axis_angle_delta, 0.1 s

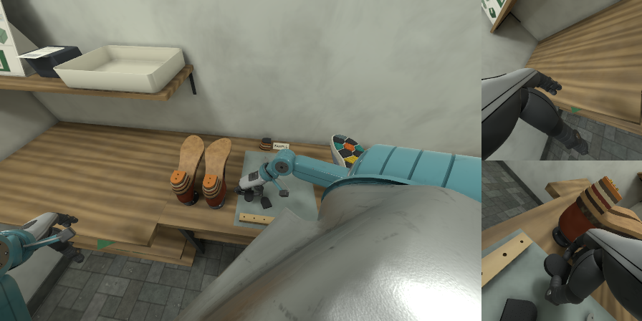R 323 -290 47, 0 0 -100, 72 70 0, 20, tips 17 21 107, 17 69 108, 6 44 63. L 482 183 187, 0 0 -100, -100 0 0, 96, tips 15 12 123, 21 -106 124, 4 -106 125. Base. Head -42 49. Camera 109 -53 628, 48 -44 -76, -67 -74 0

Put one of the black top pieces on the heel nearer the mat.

right position: 0.7 0.8 4.8; rotation: -0.04 0.82 -0.58 0.9; gripper: 0.5; thumb: 0.0 0.8 -0.3; index: 0.2 -1.0 -0.4; middle: 0.0 0.0 0.0
left position: 0.0 0.0 0.0
head: 0.1 0.0
